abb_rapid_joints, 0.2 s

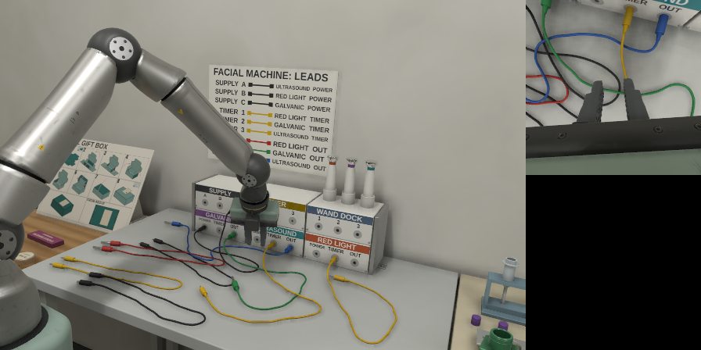R joints 1 36 -29 105 60 40 -93, 596 -158 79, 39 17 -91, 41 -91 0, 24. Torso joints 526. Base. Camera -272 -705 509, 82 51 -25, 53 -84 4
MoveAbsJ [0.7,36.5,-28.6,104.6,60.4,40.1,-93.4], vmax, fine, tool0;
g_MoveTo 24.2;
Set_torso [525.7];
Set_base [0.0,0.0,0.0];

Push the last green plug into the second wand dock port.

MoveAbsJ [4.5,33.5,-27.5,109.5,58.7,42.7,-104.6], vmax, fine, tool0;
Set_base [0.1,-0.1,0.0];
